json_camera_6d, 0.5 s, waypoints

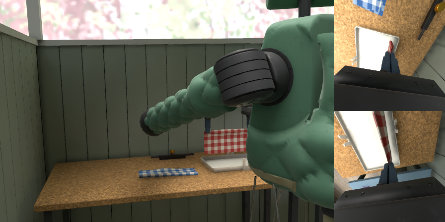R 448 94 1780, 2 99 13, -20 -12 97, 2. L 215 105 1733, 2 99 13, -20 -12 97, 2. Base. Camera 510, -3 -99 -13
{"right": {"position": [0.448, 0.094, 1.780], "rotation": [-0.980, 0.046, -0.193, -0.197, -0.119, 0.973], "gripper": 0.002}, "left": {"position": [0.215, 0.105, 1.733], "rotation": [-0.979, 0.046, -0.196, -0.201, -0.119, 0.972], "gripper": 0.002}, "base": [0.000, 0.000, 0.000]}

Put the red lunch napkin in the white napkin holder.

{"right": {"position": [0.479, 0.092, 1.789], "rotation": [-0.980, 0.049, -0.192, -0.197, -0.119, 0.973], "gripper": 0.001}, "left": {"position": [0.246, 0.103, 1.743], "rotation": [-0.980, 0.051, -0.191, -0.196, -0.120, 0.973], "gripper": 0.000}, "base": [0.000, 0.000, 0.000]}
